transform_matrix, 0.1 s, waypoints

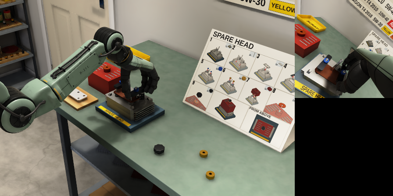R 734 125 116, 0 0 -100, 99 14 0, 57, tips 19 18 148, 27 97 150, 5 91 149, -16 91 145. Base. Camera 111 -810 785, 49 69 -53, 81 -58 0
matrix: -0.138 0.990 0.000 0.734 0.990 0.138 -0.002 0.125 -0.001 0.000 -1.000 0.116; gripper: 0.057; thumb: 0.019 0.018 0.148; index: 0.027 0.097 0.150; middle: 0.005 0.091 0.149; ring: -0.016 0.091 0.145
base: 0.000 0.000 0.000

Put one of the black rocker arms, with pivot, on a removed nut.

matrix: -0.138 0.990 0.000 0.735 0.990 0.138 -0.002 0.125 -0.002 0.000 -1.000 0.117; gripper: 0.042; thumb: 0.021 0.031 0.147; index: 0.027 0.086 0.149; middle: 0.005 0.090 0.149; ring: -0.016 0.089 0.145
